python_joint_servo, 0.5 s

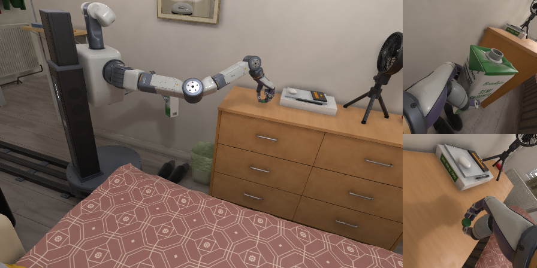R joints 78 52 -36 47 40 -79 17, 662 -635 781, 0 0 -100, 82 -58 1, 20, tips 15 27 125, 24 62 126, 6 61 125, -10 41 57, -22 41 52. L joints 18 19 -38 120 29 -57 69, 473 -65 626, -3 -82 -56, -100 4 1, 62, tips 14 -6 124, 21 -82 125, 4 -84 126, -12 -84 122, -27 -79 109. Torso joints 383. Base. Camera -416 -1293 1242, 60 62 -50, 74 -66 7
right.servo_j([1.355, 0.899, -0.622, 0.821, 0.695, -1.379, 0.292])
right.gripper.move(0.020)
right.move_thumb(0.015, 0.027, 0.125)
right.move_index(0.024, 0.062, 0.126)
right.move_middle(0.006, 0.061, 0.125)
right.move_ring(-0.010, 0.041, 0.057)
right.move_little(-0.022, 0.041, 0.052)
left.servo_j([0.318, 0.326, -0.671, 2.099, 0.505, -0.999, 1.204])
left.gripper.move(0.062)
left.move_thumb(0.014, -0.006, 0.124)
left.move_index(0.021, -0.082, 0.125)
left.move_middle(0.004, -0.084, 0.126)
left.move_ring(-0.012, -0.084, 0.122)
left.move_little(-0.027, -0.079, 0.109)
torso.move(0.383)
base.move(0.000, 0.000, 0.000)

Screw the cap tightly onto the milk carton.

right.servo_j([1.239, 1.015, -0.544, 1.217, 1.148, -1.532, -0.103])
right.gripper.move(0.005)
right.move_thumb(0.017, 0.043, 0.121)
right.move_index(0.022, 0.052, 0.123)
right.move_middle(0.006, 0.055, 0.122)
right.move_ring(-0.011, 0.043, 0.056)
right.move_little(-0.021, 0.041, 0.052)
left.servo_j([0.563, 0.246, -0.882, 1.567, 1.083, -0.741, 0.646])
left.gripper.move(0.047)
left.move_thumb(0.017, -0.036, 0.120)
left.move_index(0.020, -0.066, 0.123)
left.move_middle(0.004, -0.075, 0.124)
left.move_ring(-0.013, -0.079, 0.122)
